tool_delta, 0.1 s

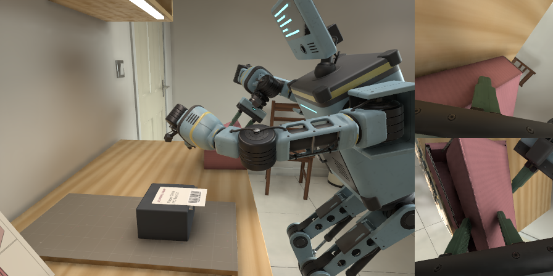R 122 256 986, -56 83 -1, -83 -56 0, 46. L -21 313 971, 35 66 67, -9 -69 72, 0. Base. Camera 1228, 0 29 96, 100 -1 0

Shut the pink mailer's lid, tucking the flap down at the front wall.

R500492507499500500497 L499500501500499500500 B500500500
